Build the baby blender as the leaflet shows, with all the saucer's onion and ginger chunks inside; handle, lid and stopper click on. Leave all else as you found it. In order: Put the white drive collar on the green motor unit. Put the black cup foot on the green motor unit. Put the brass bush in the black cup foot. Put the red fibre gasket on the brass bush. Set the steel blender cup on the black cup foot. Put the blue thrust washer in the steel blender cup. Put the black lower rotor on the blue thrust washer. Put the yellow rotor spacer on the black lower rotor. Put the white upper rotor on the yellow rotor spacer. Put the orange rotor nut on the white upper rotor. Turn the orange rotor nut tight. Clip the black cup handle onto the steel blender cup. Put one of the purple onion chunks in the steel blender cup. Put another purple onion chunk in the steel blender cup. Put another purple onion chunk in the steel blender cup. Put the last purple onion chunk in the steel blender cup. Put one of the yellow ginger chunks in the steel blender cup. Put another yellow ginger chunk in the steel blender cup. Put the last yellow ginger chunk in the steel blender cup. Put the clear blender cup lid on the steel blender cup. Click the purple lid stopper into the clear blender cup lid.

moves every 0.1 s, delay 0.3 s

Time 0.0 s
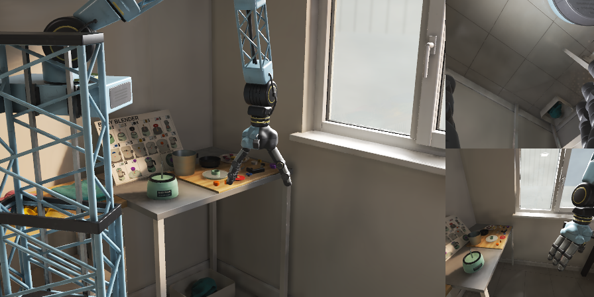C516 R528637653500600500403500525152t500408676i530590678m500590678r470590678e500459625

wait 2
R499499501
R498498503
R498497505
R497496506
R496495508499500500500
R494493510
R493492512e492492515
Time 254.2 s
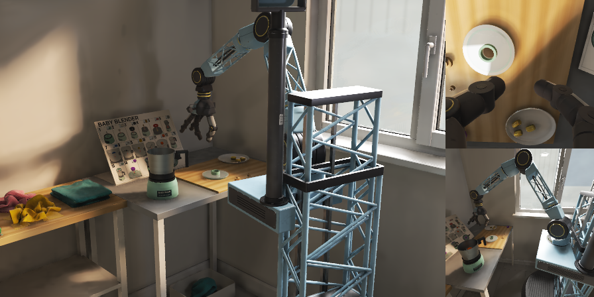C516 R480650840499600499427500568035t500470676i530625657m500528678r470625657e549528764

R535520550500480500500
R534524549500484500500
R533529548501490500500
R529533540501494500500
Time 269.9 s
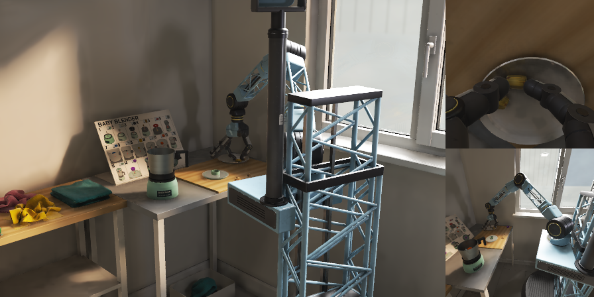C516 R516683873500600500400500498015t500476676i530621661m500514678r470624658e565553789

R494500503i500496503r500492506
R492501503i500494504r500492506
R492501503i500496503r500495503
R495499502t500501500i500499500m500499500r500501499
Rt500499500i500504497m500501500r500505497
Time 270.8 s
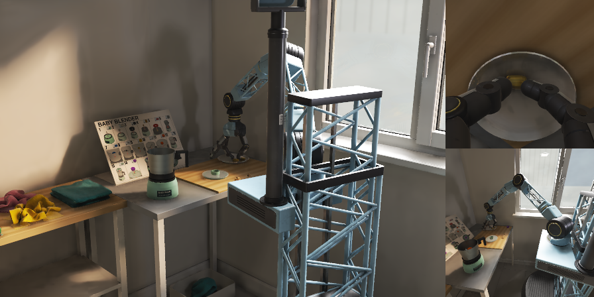C516 R513683875500600500400500498010t500478675i530615665m500512677r470616664e563554789

Rt500491500i500506495m500513501r500505496
Ri500506495m500512501r500509493
Rt500495501i500505496m500508501r500508493
R500500500t500499501
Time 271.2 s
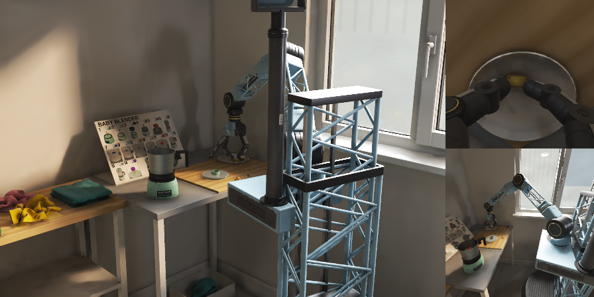C516 R513683875500600500400500498019t500475675i530618662m500518677r470615665e563554789

Rr500505496
Rt500501500
R501503500
R502506500
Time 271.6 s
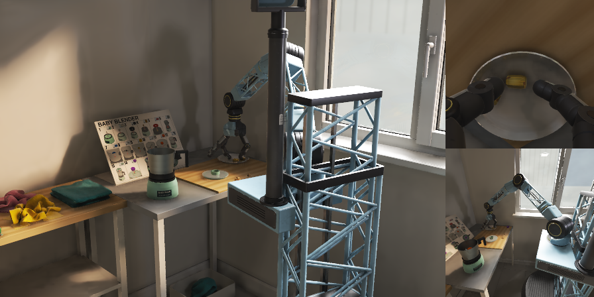C516 R513683875500600500400500498035t500469676i530625657m500527678r470620661e563554789

R502508500
R501507500
hold
Rm500501500
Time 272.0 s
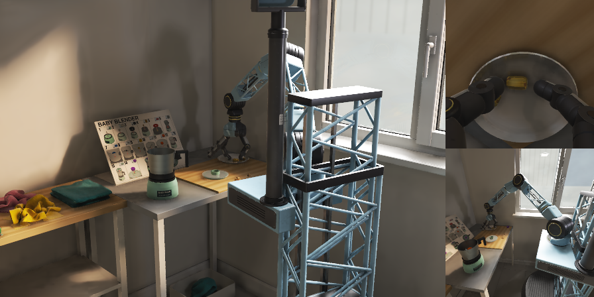C516 R513684875500600500400500498035t500469676i530624657m500528678r470625657e563555790

R501502500t500503500m500497500
Rt500507500m500493500
Rt500510500m500490500
Rt500512500m500488500
Rt500501499m500499499r500499501
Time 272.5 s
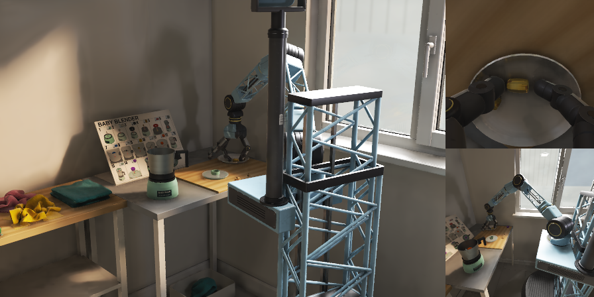C516 R513685875500600500400500498033t500470676i530624657m500527678r470625657e563555790

Ri500499501r500497503
Ri500498502r500496503
Rr500498502
hold
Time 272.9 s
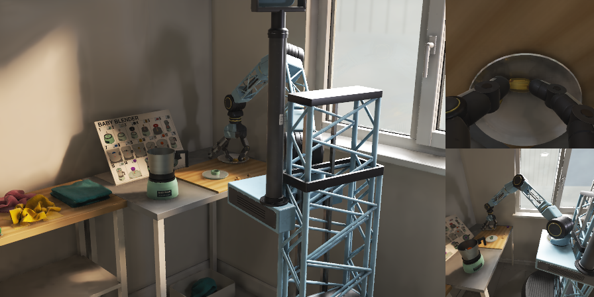C516 R513685875500600500400500498023t500475676i530624657m500522678r470625657e563555790

Ri500499501m500499500r500498502
Ri500499501r500499501
R500498499
R500492499
